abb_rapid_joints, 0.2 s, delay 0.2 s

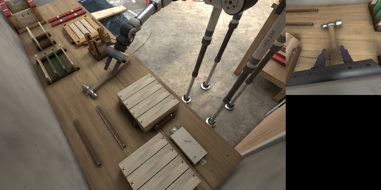R joints 93 79 -102 104 -108 32 -2, 772 -272 48, 74 14 -65, 26 -96 8, 44. Torso joints 656. Base. Camera 932 329 686, -27 -47 -84, -81 59 -7
MoveAbsJ [93.4,78.5,-102.2,104.4,-108.0,32.2,-1.6], vmax, fine, tool0;
g_MoveTo 43.7;
Set_torso [655.7];
Set_base [0.0,0.0,0.0];

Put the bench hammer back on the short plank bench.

MoveAbsJ [96.0,86.7,-96.1,109.0,-95.6,40.6,-2.4], vmax, fine, tool0;
g_MoveTo 70.3;
Set_base [0.0,-0.1,0.0];
